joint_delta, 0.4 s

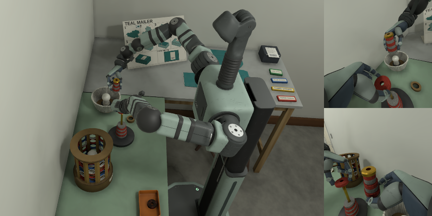R joints 118 76 29 89 4 -44 -50, 466 -333 232, -19 74 -64, 97 26 1, 20, tips 12 16 105, 13 61 105, 5 37 53, -8 36 47. L joints 104 -4 59 93 22 14 -14, 438 -197 218, -23 -39 -89, -87 50 0, 24, tips 13 -14 104, 13 -65 105, 5 -38 53, -8 -36 48. Torso joints 827. Base. Camera 495 928 1368, -16 -69 -70, -99 11 11

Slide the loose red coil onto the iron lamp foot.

R501500500500500500500485t502515497i502487497m500500500r500500500 L494491498493499505501485t501488498i501512498m500500500r500501501 B500500500
